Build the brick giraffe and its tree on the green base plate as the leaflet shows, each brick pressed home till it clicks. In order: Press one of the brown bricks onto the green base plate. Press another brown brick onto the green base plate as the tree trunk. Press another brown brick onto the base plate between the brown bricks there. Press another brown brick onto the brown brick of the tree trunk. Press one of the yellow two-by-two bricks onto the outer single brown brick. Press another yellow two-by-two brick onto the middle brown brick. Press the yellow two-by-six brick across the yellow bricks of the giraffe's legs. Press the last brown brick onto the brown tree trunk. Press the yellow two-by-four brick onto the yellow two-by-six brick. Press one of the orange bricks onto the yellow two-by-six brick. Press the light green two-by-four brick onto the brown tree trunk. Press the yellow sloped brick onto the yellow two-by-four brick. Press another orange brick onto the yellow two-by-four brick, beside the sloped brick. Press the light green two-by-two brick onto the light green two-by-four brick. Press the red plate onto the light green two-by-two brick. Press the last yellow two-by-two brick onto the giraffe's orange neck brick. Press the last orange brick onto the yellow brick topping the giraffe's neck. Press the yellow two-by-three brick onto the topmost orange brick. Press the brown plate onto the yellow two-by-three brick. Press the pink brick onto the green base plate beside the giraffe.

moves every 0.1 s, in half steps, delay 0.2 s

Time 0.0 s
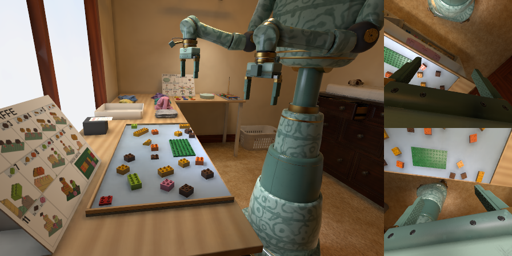C517 R495513499500600500449500586110e566470510 L559529429500600500551500414110e631474426

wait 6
L496500503500504502500
L489498506501512504500e495498483
L479498508503524507500e488494468
L472502512504534509500e483492452
L474506511504544509500e480486439
L480512504505550507500e480480427
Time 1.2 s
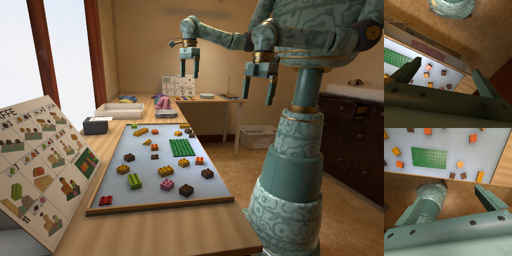C517 R495513499500600500449500586110e566470509 L555529431496600502536503407110e629473419

L492522491505552505500e477472415
L506532470503554504500e480464406
L520538443502550500500e483454401
R502498500 L533540416503542493500e487446401
L542538390500534492500e491440402
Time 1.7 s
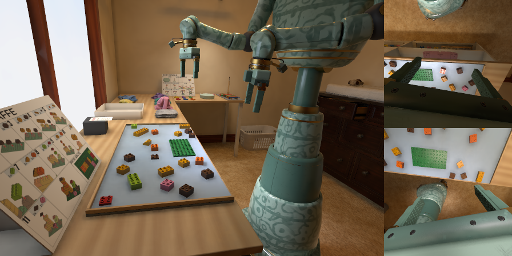C517 R495513499500600500449500586110e566470509 L554536426495600507488506401110e623465396

L548532367499526494500e498434407
L548522350497516494500e506432415
L547510344495508497500e510434427
L547500350494502499500e515438438
L541492364494498501500e517446450
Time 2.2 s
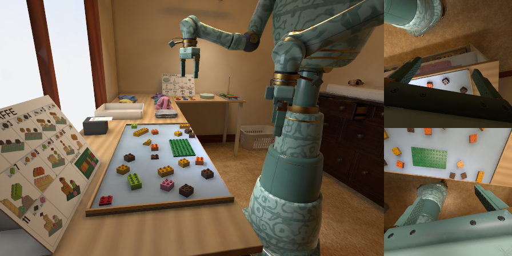C517 R495513499500600500449500586110e566471510 L566544389501600505468506406110e624447373

L535490387494496501500e515456460
L528488415494496501500e511468471
L518490446e509480484
L508496476498498500500e505492495
Le502498500
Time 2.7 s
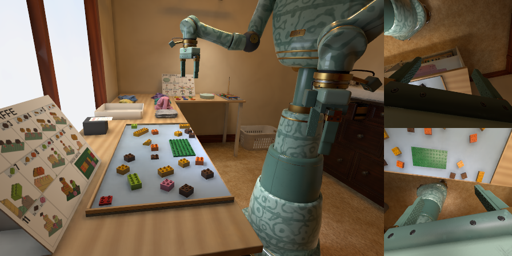C517 R495513499500600500449500586110e566471510 L575542361500600501470501405110e627437363

hold
L500498502
hold
hold
R498500502504498501500
R497500507509496502500
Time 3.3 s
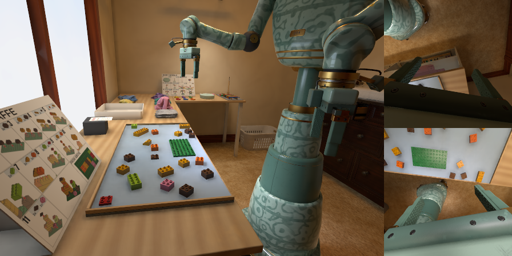C517 R495513499500600500449500586110e566470509 L575542361500600500471500404110e628436363

R494498509515494503500
R490496514522490506500
R487494517528488509500e496502509
R485492519534486510500e494502513
R482488522539484513500e494500511
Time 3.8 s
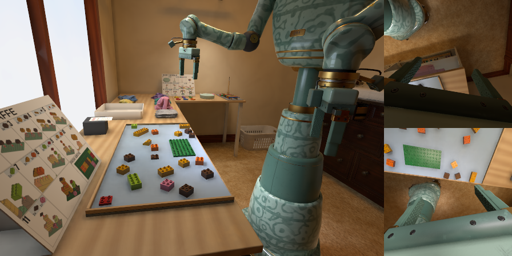C517 R493512501496599514444486582110e566470510 L575542361500600500471500404110e628436363

R476480523544480516500e494500511
R473472519550476519500e494500511
R469464516555474522500e494500513
R465454511558470526500e494502513
R466444503563466529500e495502517
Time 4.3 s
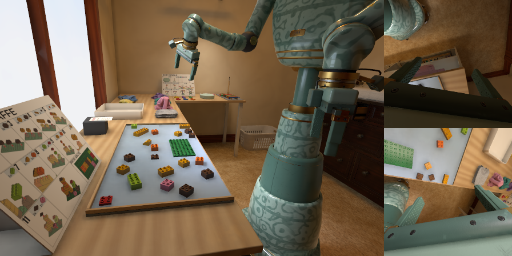C517 R487507507476583551436447556110e564470514 L575542361500600500471500404110e628436363

R467434488568464534500e494502520
R472426471570460537500e494502520
R478422447573452541500e494502522
R481418420579442542500e493500526
R482420387591430537500e485496529
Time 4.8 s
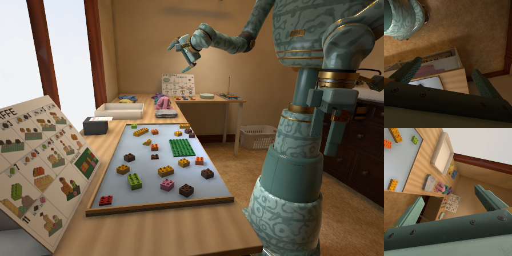C517 R478489503435527571451413488110e562471519 L575542361500600500471500404110e628436363

R487436360601424529500
R497466346608426520500
R511504347611430517500
R533546355615434516500
R553586372618436518500
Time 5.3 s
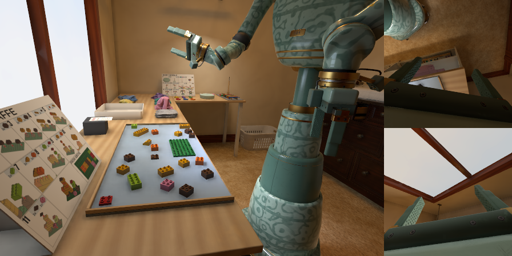C517 R475474468407463506510460409110e556469527 L575542361500600500471500404110e628436363

R563612396618438522500
R564616418616446529500
R559608436613450537500
R554602455606452545500e462474515
R552598474599448548500e459470510
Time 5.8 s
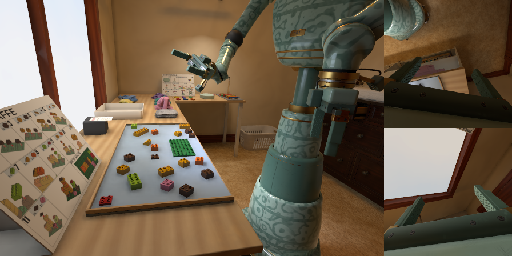C517 R490500438434487426552564443110e550465534 L575542361500600500471500404110e628436363

R550590484592446543500e462470501
R549578491583444539500e462468493
R547568501574442537500e461466487
R541562521570440535500
R532556539567440532500e465464488
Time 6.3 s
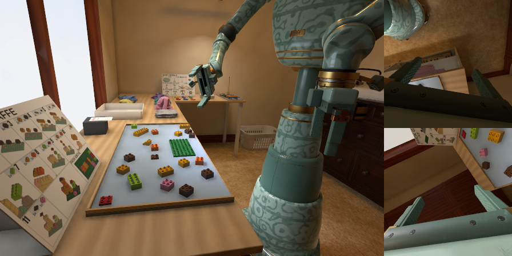C517 R504525432471541414519591537110e540457533 L575542361500600500471500404110e628436363

R524550552563442529500e469466488
R520540561557442524500e469466490
R513530569555444520500e474468491
R506522572550446519500e476470490
R498514574546450516500
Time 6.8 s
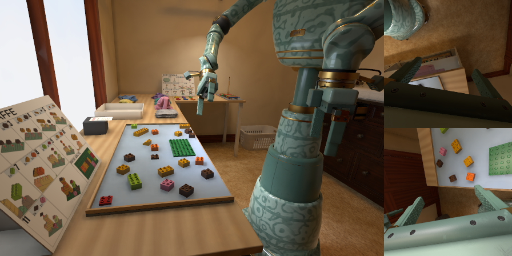C517 R511540446494582443463551577110e532448531 L575542361500600500471500404110e628436363

R496508572543456510500
R492502567538460507500
R491498561534464506500
R490494553529468505500
R492492544523474504500
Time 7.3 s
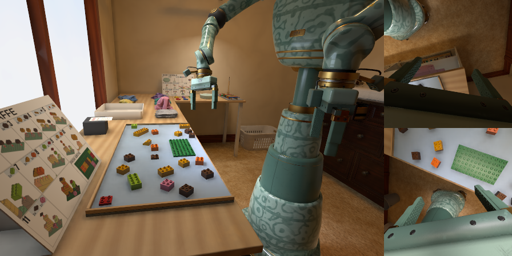C517 R510543466500598479426514566110e527442530 L575542361500600500471500404110e628436363

R493492536518480501500e491484494
R493494528515486501500
R495496517510490500500
R500498508
R500498502
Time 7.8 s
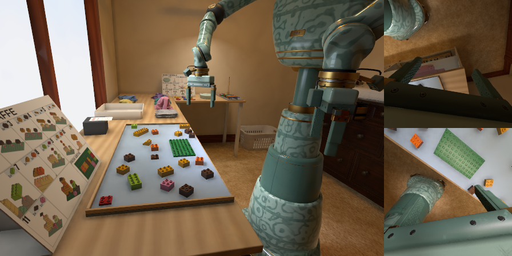C517 R508542477500600499414501551110e525439529 L575542361500600500471500404110e628436363

hold
R500498500
hold
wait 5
Re494502503 Le501500494
hold
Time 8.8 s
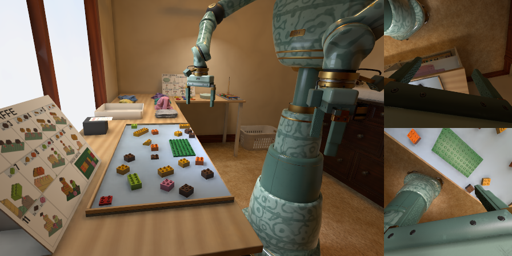C517 R508542477500600500413500550110e525439529 L575542361500600500471500404110e628436363

Re493504507 Le506504491
R500496500
Re494506509 Le506506491
Re492508510 L500496500e508506488
Re492510510 Le508508488
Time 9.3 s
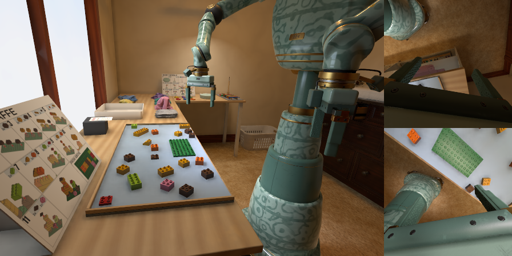C517 R507541477500600500413500550110e523440530 L575541360500600500471500404110e629437361

Re492508510 Le506506489
Re492510510 Le508508488
Re492512510 Le508510488
Re492512512 Le508512488
Re492512512 Le510512488
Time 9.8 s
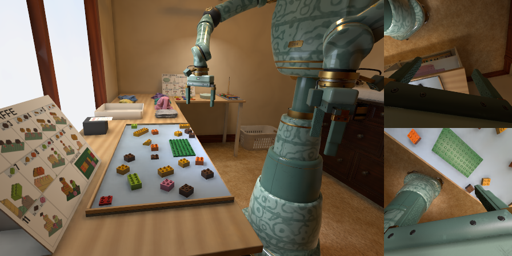C517 R508542477500600500413500550110e521442533 L575541360500600500471500404110e631440357

Re490514512 Le510512488
Re490514512 Le510514488
R500498500e490514512 L500498502e510516488
Re490516512 Le510516488
Re492518512 Le510516488
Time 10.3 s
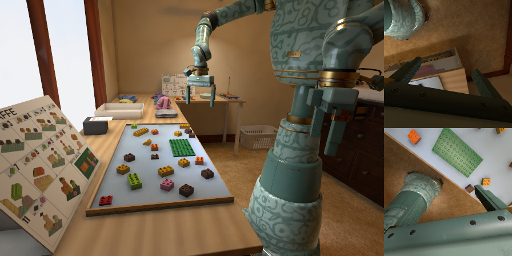C517 R508541477500600500413500550110e519446537 L575541361500600500471500404110e634443354

Re492518510 Le510516488
Re492516510 Le510518488
Re492518510 Le510520490
Re492518510 Le510518490
Re492520510 Le510520490
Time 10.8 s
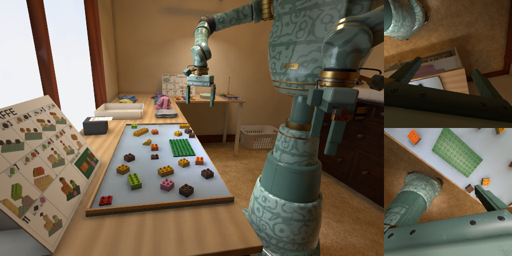C517 R508541477500600500413500550110e517450540 L575541361500600500471500404110e636447351

Re492520510 Le510522490
Re494520509 Le510522490
Re494520509 Le509520492
Re493520507 Le509520492
R500500500e493520507 Le509520492
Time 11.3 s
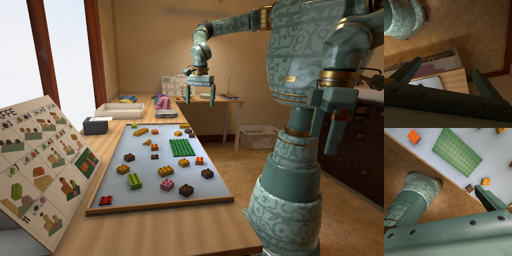C517 R508541477500600499413500550110e515455543 L575541361500600500471500404110e639453348

Re493520507 Le507520493
Re493520507 Le509522492
Re493520507 Le509524492
Re493522505 Le507524493
Re493522505 Le507524493
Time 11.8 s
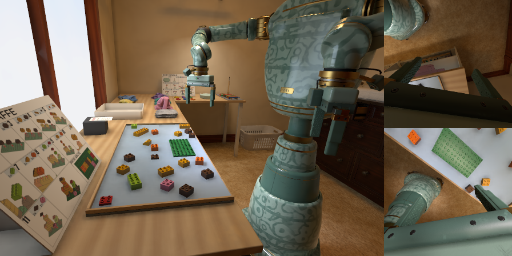C517 R508541477500600499413500550110e513462546 L575541361500600500471500404110e641460346

Re493522505 L502500502e507526493
Re493524505 Le507528493
Re493524505 Le505528493
Re493524503 Le505528493
R498500500502498502500e493524503 Le505528493
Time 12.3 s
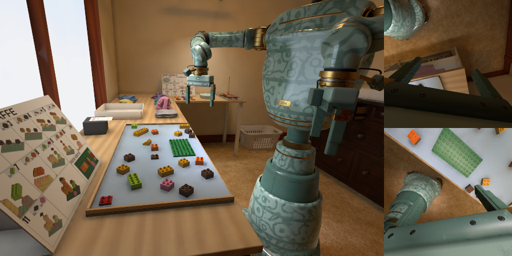C517 R508541477500600499413501550110e511468548 L575541361500600500471500404110e643467344

Re493524503 Le503528493
R500500500500500500500e495524505 Le503528493
Re495520505 Le503526495
Re494518503 Le501522496
Re494520501 Le501522494
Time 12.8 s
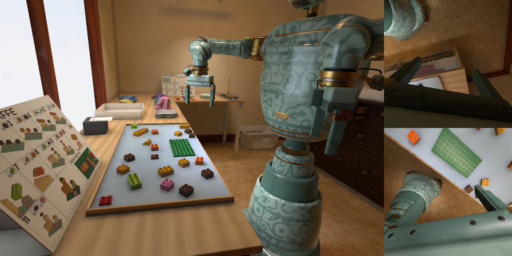C517 R508541477500600500413500550110e510473549 L575541360500600500471500404110e645474342

Re494522501 Le501526494
Re494522501 L500502500e501528494
Re494520501 Le499526494
Re494518501 Le499522496
Re496514501 Le499518496
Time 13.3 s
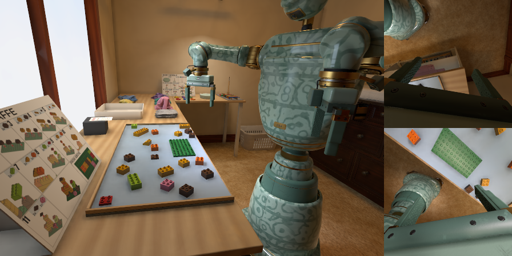C517 R508541477500600500413500550110e508480550 L575541360500600500471500404110e645482340

Re496512499 Le498516498
R500502502e496514499 Le499516496
Re496514501 L502502502
hold
Re498506498 L500500500500502500500e498510498
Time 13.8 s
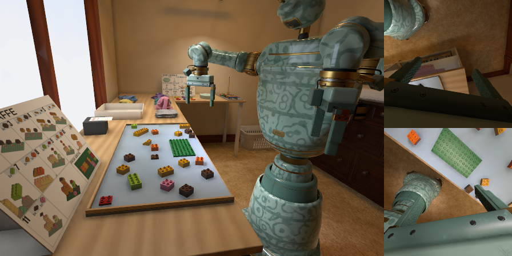C517 R508542478500600500413500550110e507484550 L575542361500600500471500404110e645487340

Le499516496
R500504500 L500502500
hold
hold
hold
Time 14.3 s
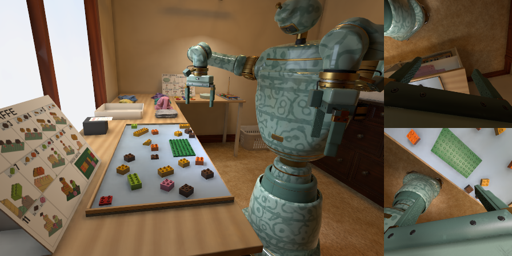C517 R507542477500600500413500550110e506485550 L575542360500600500470500405110e645489339

hold
hold
hold
hold
B501500499
B503499496
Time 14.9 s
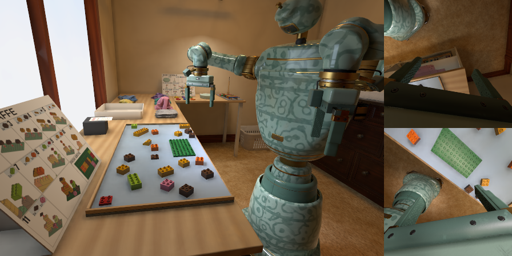C517 R508542478500600500413500550110e506485550 L575542361500600500470500405110e645489339

B506497490
B510494485
B514493480
B517492476
B519490472
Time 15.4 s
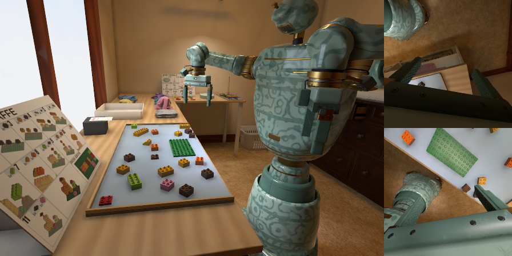C517 R503542483500600500415500553110e505485555 L565542363500600500466500406110e634489338

B521489470
B523488467
B524488465
B524488464
B524487465
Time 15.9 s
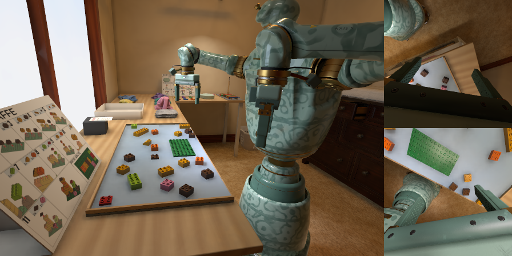C517 R490542497500600500422500563110e501485569 L538542371500600500455500411110e603489338

B524487466
B523488467
B520490470
B518491473
B516492477
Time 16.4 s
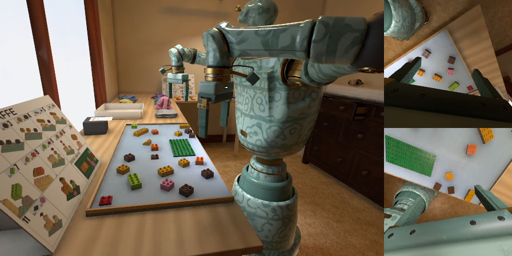C517 R479542514500600500431500573110e499486584 L510542383500600500444500417110e571489342

B513493481
B510495486
B506497491
hold
hold
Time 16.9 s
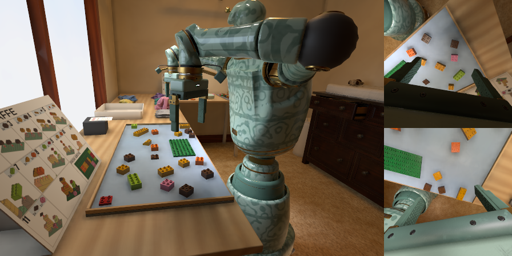C517 R475542524500600500436500577110e499486592 L497542391500600500439500421110e555489346

hold
hold
hold
R516526501500500500479 L501526494500500500479
R533554502500500500460 L502556487500500500460
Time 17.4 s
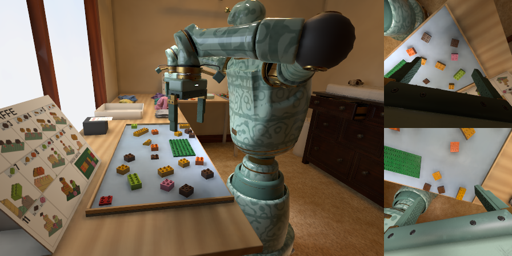C517 R475542524500600500436500577110e499486592 L497542391500600500439500421110e555489346

R541572502500500500476 L501574484500500500464
R544580504500500500478 L501582484500500500474
R548584505 L501588484
R548584505500502502500 L501588482
R545582503 L501584482
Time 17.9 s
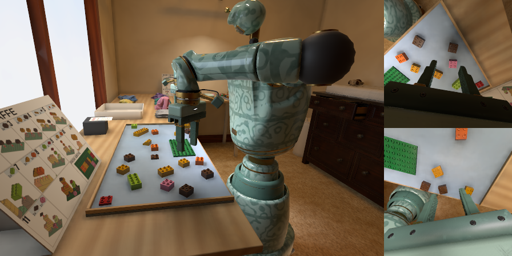C517 R486562525500600500436500577048e500495595 L497562386501600500438501421048e556497345

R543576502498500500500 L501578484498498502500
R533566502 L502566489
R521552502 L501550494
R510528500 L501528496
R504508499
